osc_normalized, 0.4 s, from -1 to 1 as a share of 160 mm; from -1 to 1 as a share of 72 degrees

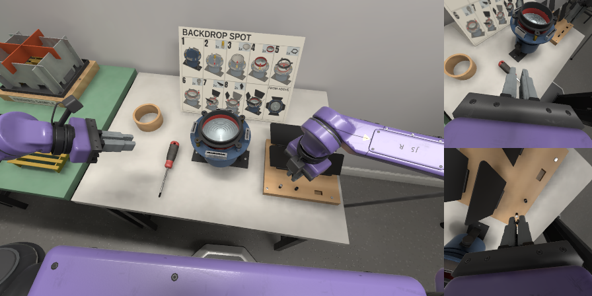R 372 -179 876, 0 0 -100, -80 -60 0, 8. L 386 268 964, 40 -66 -64, -86 -51 0, 12. Base. Head 4 59. Camera 117 5 1416, 51 4 -86, 8 -100 0

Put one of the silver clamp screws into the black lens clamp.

[0.096, 0.475, 0.361, 0.000, 0.000, 0.000, 0.85, 0.000, 0.000, 0.000, 0.000, 0.000, 0.000, 0.74, 0.000, 0.000, 0.000, 0.000, 0.000]
